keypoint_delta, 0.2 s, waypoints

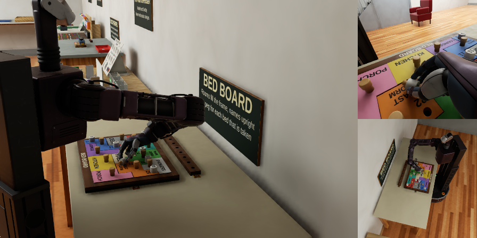R -198 594 1326, -39 71 -59, -84 0 55, 16, tips 13 27 105, 18 55 106, 2 57 106, -8 34 56, -18 33 50. Base. Camera 641, 0 32 95, 100 0 0

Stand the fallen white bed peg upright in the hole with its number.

R499501500489500508513500491t498514496i500496499m501493497r500500500l499500499 B500500500
